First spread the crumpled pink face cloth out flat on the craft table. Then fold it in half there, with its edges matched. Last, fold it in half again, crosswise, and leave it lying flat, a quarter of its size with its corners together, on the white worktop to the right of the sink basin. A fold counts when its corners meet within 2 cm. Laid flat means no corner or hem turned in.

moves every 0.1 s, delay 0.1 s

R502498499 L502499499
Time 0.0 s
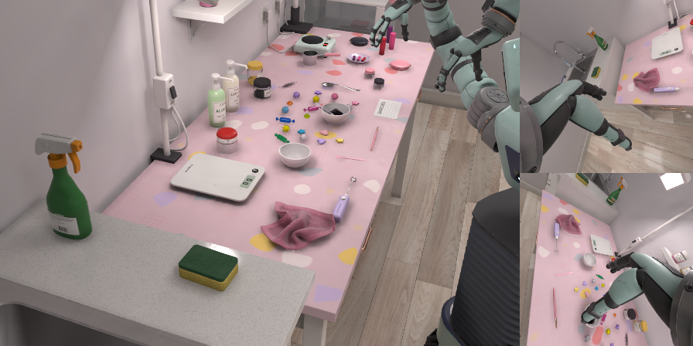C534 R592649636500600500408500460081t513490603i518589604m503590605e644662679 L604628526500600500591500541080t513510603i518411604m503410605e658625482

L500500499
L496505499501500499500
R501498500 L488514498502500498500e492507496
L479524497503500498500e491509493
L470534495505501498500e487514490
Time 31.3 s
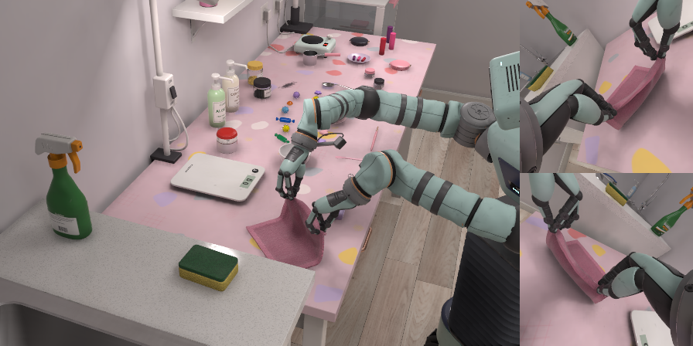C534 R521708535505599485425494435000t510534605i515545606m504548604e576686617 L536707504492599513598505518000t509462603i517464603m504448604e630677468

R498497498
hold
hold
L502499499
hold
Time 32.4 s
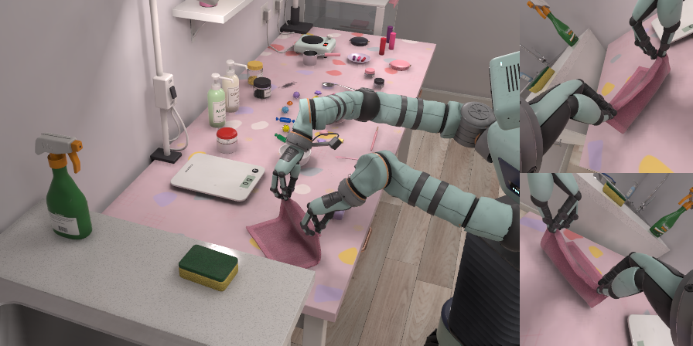C534 R519707534504599485425493435000t510534605i515545606m504548604e576686614 L534707503491599512598506519000t509462603i517464603m504448604e629677470

R477515489 L478516489500500514500
R477523488 L478523488500500511500
R482526491 L482526490500500506500
R487524495 L488524493
R492519496 L492519496
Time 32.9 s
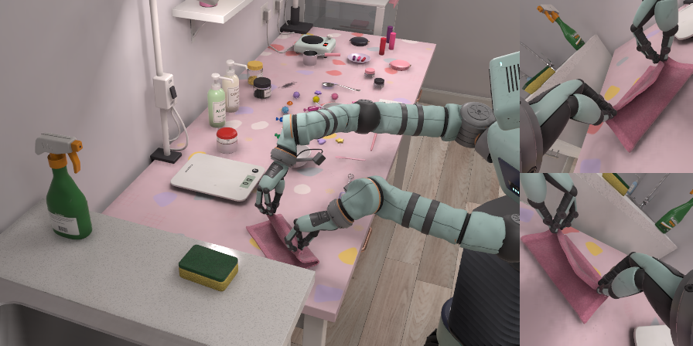C534 R508719529505599485425494435000t510534605i515545606m504548604e574692602 L523718498477596512596521518000t509462603i517464603m504448604e626686471

R497510498 L497510498
L501502499
hold
hold
hold
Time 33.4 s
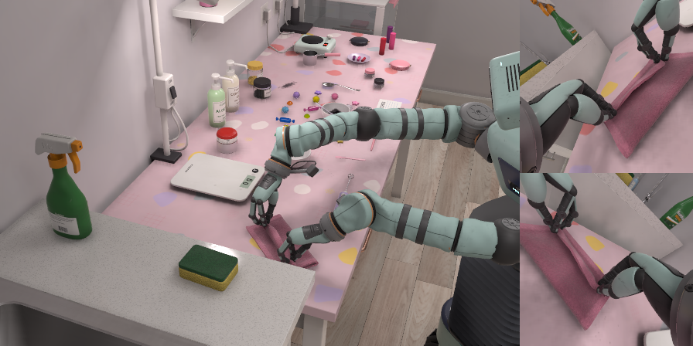C534 R506723528504599485425493435000t510534605i515545606m504548604e574694601 L521723497476596512596521519000t509462603i517464603m504448604e626688473

hold
hold
R502497500 L503497501
hold
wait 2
R500499499 L500499498
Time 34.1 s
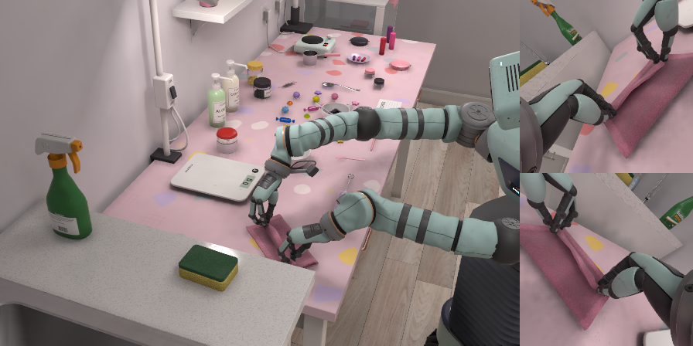C534 R506723528504599485425493435000t510534605i515545606m504548604e574694601 L521723497476596512596521519000t509462603i517464603m504448604e626688473

R497499499 L499499497
L500499498
hold
hold
hold
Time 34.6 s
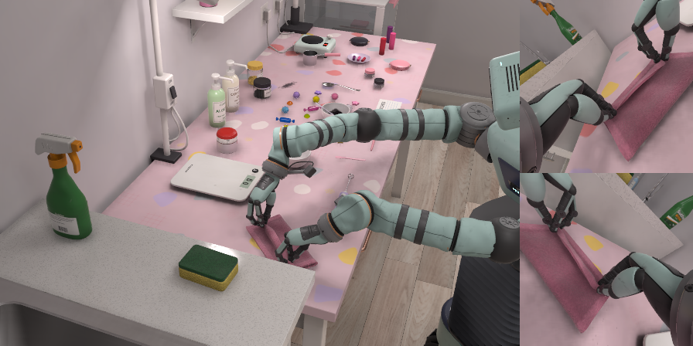C534 R505723528504599485425493435000t510534605i515545606m504548604e574694599 L520723496476596512596521519000t509462603i517464603m504448604e625689474

hold
Rt503513495i502487495m500500499 Lt505492497i500504498m500502500
Rt503503498i503497498m500504500 Lt504502500i501494501m500499500
Rt502491499i502511500m500509501 Lt504514501i501483502m500496501
Rt501487500i500514500m500510502 Lt504517501i500480502m500494501
Rt501486500i499514499 Lt503514501i500485501
Rt500493500i500506499 Li500490500
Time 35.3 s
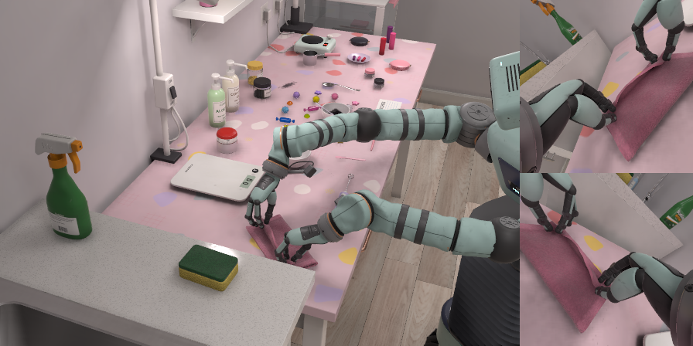C534 R505723528504599485425493435014t513527604i518552606m504555605e574694599 L520723496476596512596521519012t512472604i518452605m503444605e625689474

hold
hold
hold
hold
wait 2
R491497494499500502500t500495501i500505501m500505500 L492496495500500505500t500506500i500495500m500495500
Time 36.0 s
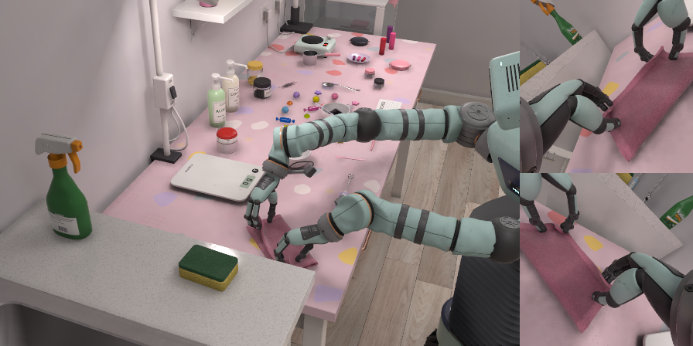C534 R505723528504599485425493435026t513520604i518559605m504558606e574694599 L520723496476596512596521519025t513479604i518442605m503442605e625689474

R481495490498500504500 L482493490500500510500
R482487490498500506500t500496500i500504500 L483486489500500510500
R489478494497499508500 L490477492499501509500
R504475506498496507500 L508476497498504505500
R518479518500493504500e494501538 L526480501496508499500
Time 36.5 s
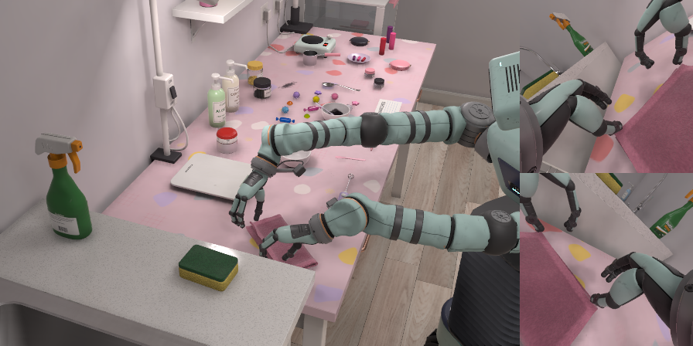C534 R497715525495598481428483433035t513515604i518563605m504563606e576690590 L513715492463592512592535515035t513485604i518437605m503437605e624688477

R526484525502490503500 L536484503495511495500e514489461
R529487528502488503500 L540487503494513494500e516489465
R530488528502487502500 L541489503494514493500
R529488527502487502500 L540489503494513493500
R526489525502488502500 L537490503495512493500
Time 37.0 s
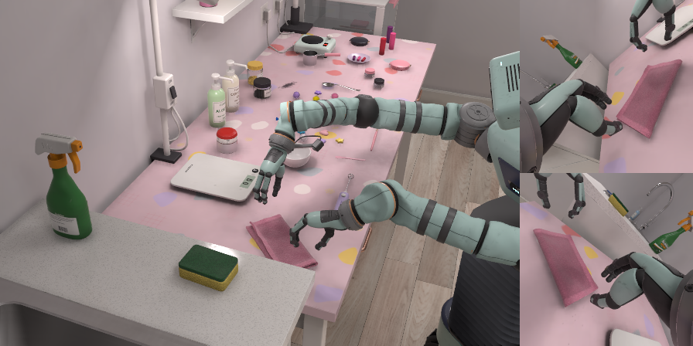C534 R511709539493598483445482418036t513515604i518564605m504563606e576691616 L533708494475596508596526490036t513485604i518437605m503437605e634682457

R523490522502490501500 L532491503495511494500
R520492519502492501500 L527492502496510495500
R516493515501493501500 L523493501497508496500
R510495509 L514496501499504497500
hold
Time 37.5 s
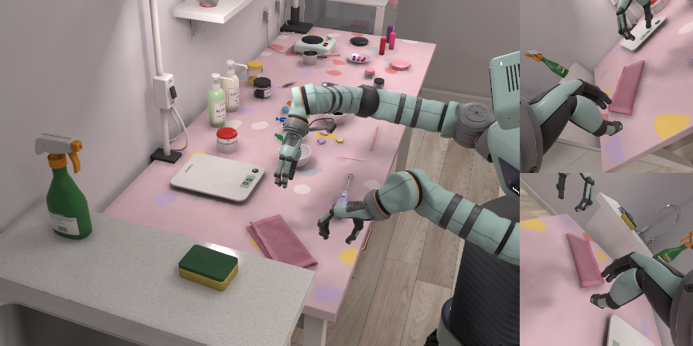C534 R520705548492598484457482411036t513515604i518564605m504563606e578690627 L546705495483598504595518474036t513485604i518437605m503437605e639679451

hold
hold
hold
Lt500503501i499496501m500503498
Lt500510501i498488501m500515489
Lt500519500i496480499m501525473
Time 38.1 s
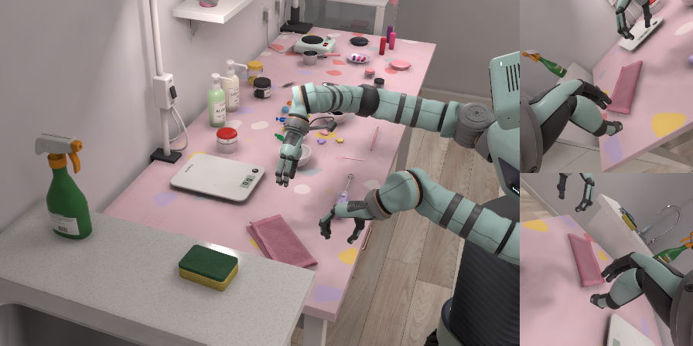C534 R520705549493598484457483411036t513515604i518564605m504563606e579690628 L546705495484599505595517474038t513487605i518434606m503439604e639679451

Lt500521498i496480497m502521466
Lt500516498i497486497m501511473
Lm501501486
Lm500501493
Lm500500496
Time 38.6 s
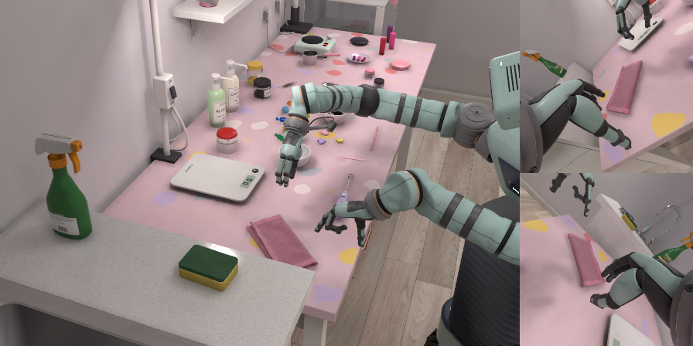C534 R520705549493598484457483411036t513515604i518564605m504563606e579690628 L546705495484599505595517474061t512510603i513411604m505463566e639679451

hold
L500498500499501501500t500493501i499509502
L494501506494506503500t500490501i499511502
L487505512489512506500t500493502i500508502
R501498500500499500500 L482508516485516508500t500486502i501514502m500500498
